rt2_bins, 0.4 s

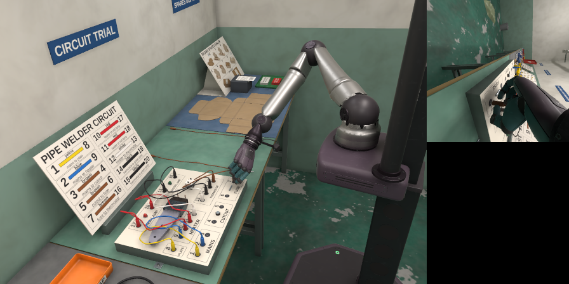R 436 184 835, 56 32 -77, -50 87 0, 6, tips 17 31 107, 18 62 107, 6 44 70, -10 40 61, -21 39 56. Base. Camera -59 1083 1591, 46 -73 -50, -86 -50 -7

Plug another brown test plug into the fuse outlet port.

0 127 128 134 99 175 125 225 127 127 128 128 128 128 128 128 128 128 128 133 128 128 129 128 128 128
